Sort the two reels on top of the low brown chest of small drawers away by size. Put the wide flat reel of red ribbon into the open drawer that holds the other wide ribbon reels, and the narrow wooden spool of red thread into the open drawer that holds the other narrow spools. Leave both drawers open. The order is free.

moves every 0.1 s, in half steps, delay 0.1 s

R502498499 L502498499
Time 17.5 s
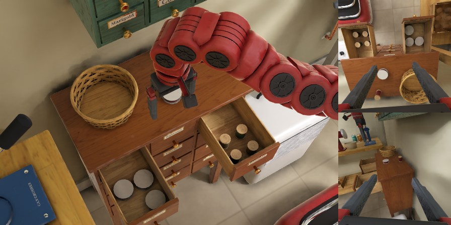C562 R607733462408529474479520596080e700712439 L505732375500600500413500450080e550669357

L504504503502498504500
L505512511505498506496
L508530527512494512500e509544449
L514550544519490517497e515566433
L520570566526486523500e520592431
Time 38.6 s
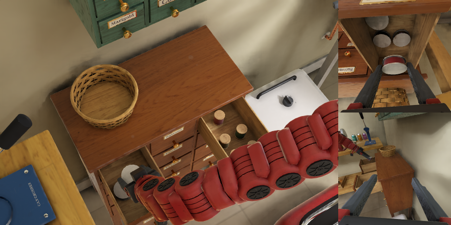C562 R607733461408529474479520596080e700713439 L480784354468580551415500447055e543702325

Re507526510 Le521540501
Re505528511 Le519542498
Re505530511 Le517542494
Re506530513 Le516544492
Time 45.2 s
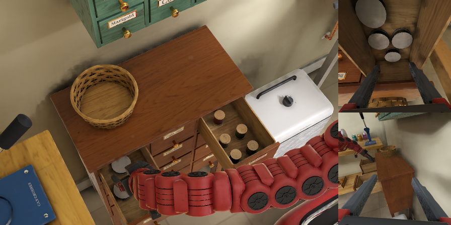C562 R607733461408529474479520596080e704733448 L477789358468581548416499445067e549730324

L534390460511490504500e537484410
L529406468511490504500e531482430
L520424477508490503500e522486448
L515448484507494501500e512490470
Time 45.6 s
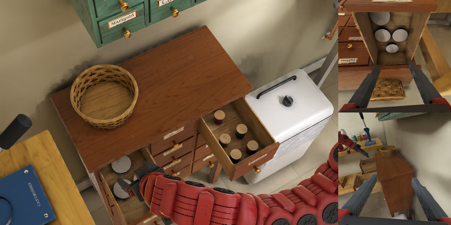C562 R608733462408529474479520596080e704732448 L482771351462578550420499441067e557727308

Le505498482
R502498499 L505484496
hold
hold
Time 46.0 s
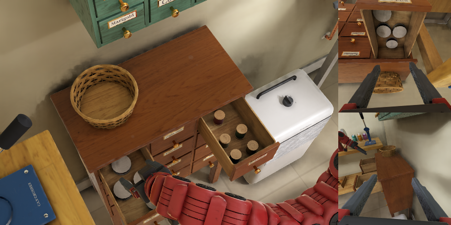C562 R607733461408529474479520596080e704733448 L484767349461577551421500439067e557727305

hold
hold
hold
hold
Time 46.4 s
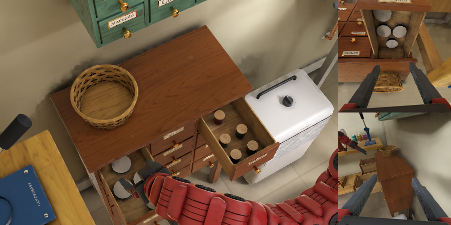C562 R607733462408529474479520596080e704733448 L484767349461577551421501439067e557727305

hold
hold
hold
hold
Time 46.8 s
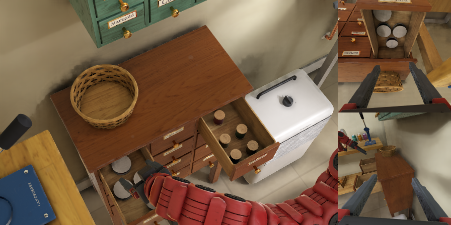C562 R607733461408529474479520596080e704733448 L484767349461577551421501439067e557727305

hold
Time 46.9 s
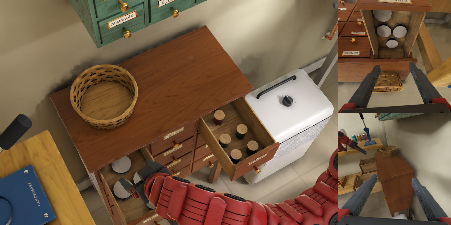C562 R607733461408529474479520596080e704733448 L484767349461577551421501439067e557727305

hold
hold
hold
hold
hold
hold
hold
hold
hold
hold
hold
hold
hold
hold
hold
L503496501
done
